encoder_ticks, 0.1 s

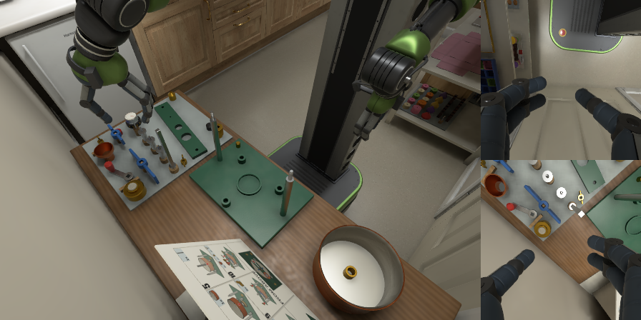R joints -18 29 69 -33 -74 -124, 671 -88 1061, 0 0 -100, -82 58 0, 62, tips 0 -40 146, 12 39 147, -12 39 147. L joints 0 -33 103 0 -110 0, 153 219 878, 0 0 -100, -100 0 0, 34, tips 0 26 146, 12 -25 147, -12 -25 147. Torso joints 845. Base. Camera 744 383 1429, -37 -48 -80, -75 66 -4
1840,2377,2833,1678,1206,635,62,0,-40,146,12,39,147,-12,39,147,2052,1676,3223,2049,794,2045,34,0,26,146,12,-25,147,-12,-25,147,845,0,0,2048

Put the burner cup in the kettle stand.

1837,2373,2841,1676,1202,635,62,0,-40,145,12,38,147,-12,38,147,2059,1673,3226,2044,794,2038,34,0,26,146,12,-25,147,-12,-25,147,845,26,-26,2070
